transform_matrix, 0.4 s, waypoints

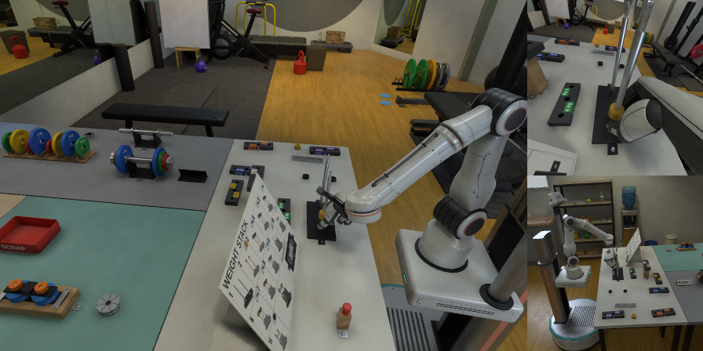R 479 17 41, 40 -12 -91, -27 -96 1, 2, tips 23 54 175, 33 76 177, 8 79 176, -15 61 79, -31 59 72. Base. Camera 548 890 807, 14 -82 -56, -98 -18 3
matrix: 0.878 -0.267 0.398 0.479 -0.240 -0.964 -0.116 0.017 0.415 0.007 -0.910 0.041; gripper: 0.002; thumb: 0.023 0.054 0.175; index: 0.033 0.076 0.177; middle: 0.008 0.079 0.176; ring: -0.015 0.061 0.079; little: -0.031 0.059 0.072
base: 0.000 0.000 0.000

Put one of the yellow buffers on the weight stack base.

matrix: 0.879 -0.268 0.395 0.478 -0.240 -0.963 -0.119 0.016 0.413 0.010 -0.911 0.039; gripper: 0.004; thumb: 0.023 0.052 0.175; middle: 0.008 0.080 0.176; ring: -0.014 0.060 0.079; little: -0.030 0.059 0.072
